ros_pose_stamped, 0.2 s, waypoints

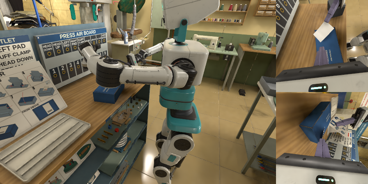R 462 -159 114, 62 67 -40, 27 30 92, 0. L 513 23 142, 0 -58 -82, -100 1 0, 0. Base. Camera 142 832 525, 14 -86 -49, -98 -18 3
right_pose: {position: {x: 0.4617, y: -0.1592, z: 0.1141}, orientation: {x: 0.302, y: 0.781, z: 0.508, w: 0.201}}
right_gripper: {position: 0.0001}
left_pose: {position: {x: 0.5127, y: 0.0227, z: 0.1419}, orientation: {x: 0.671, y: -0.677, z: 0.213, w: 0.214}}
left_gripper: {position: 0.0000}
base: {forward: 0.0000, left: 0.0000, turn_left: 0.000}

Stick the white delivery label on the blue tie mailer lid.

right_pose: {position: {x: 0.4609, y: -0.1594, z: 0.1140}, orientation: {x: 0.300, y: 0.782, z: 0.509, w: 0.198}}
right_gripper: {position: 0.0000}
left_pose: {position: {x: 0.5136, y: 0.0229, z: 0.1411}, orientation: {x: 0.671, y: -0.677, z: 0.213, w: 0.214}}
